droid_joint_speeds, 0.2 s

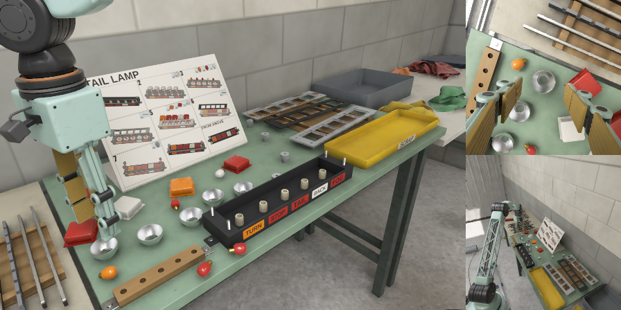R joints -13 48 69 0 62 130, 958 219 87, 0 0 -100, 89 -45 0, 75. Torso joints 25. Base. Camera 606 619 444, 19 -86 -46, -98 -19 -5

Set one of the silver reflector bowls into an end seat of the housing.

[0.00, 0.06, 0.07, 0.00, -0.13, -0.33, 0.57, 0.000, 0.000, 0.000, 0.00]
